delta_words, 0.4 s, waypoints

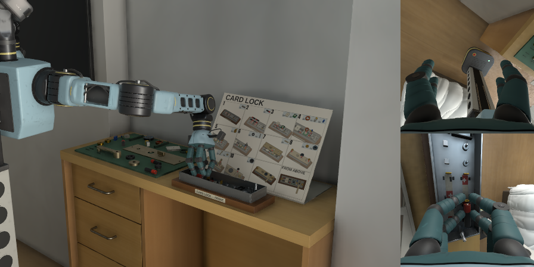R 5 555 1503, -1 91 -42, -62 -34 -71, 4, tips 19 -10 131, 19 10 131, -19 12 131, -19 -12 131. L -743 356 1984, 0 100 0, 98 0 -17, 112, tips 19 66 131, 19 -66 131, -19 -66 131, -19 66 131. Base. Camera 613, 0 27 96, 100 0 0

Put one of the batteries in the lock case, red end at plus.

R left 2 down 2 away 1 tipaway 1 tipleft 1 close 1t500500500m500488494r500512495 L right 0 B500500500
